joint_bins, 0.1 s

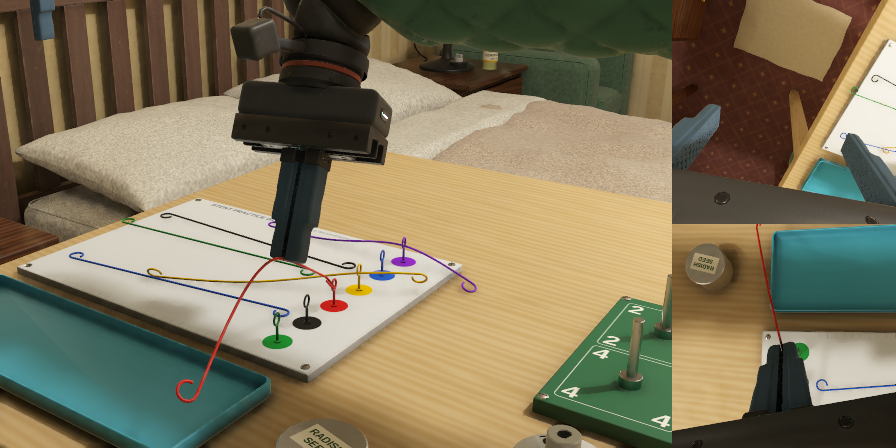R joints 101 22 -94 101 127 -95 -104, 625 63 91, -48 -3 -88, -5 100 -1, 1. L joints 123 61 -109 92 105 -99 29, 782 494 214, 0 0 -100, 0 -100 0, 110. Torso joints 447. Camera 108 -215 329, 85 39 -35, 42 -91 0

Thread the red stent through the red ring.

131 131 126 131 129 146 158 12 128 128 128 128 128 128 128 255 127
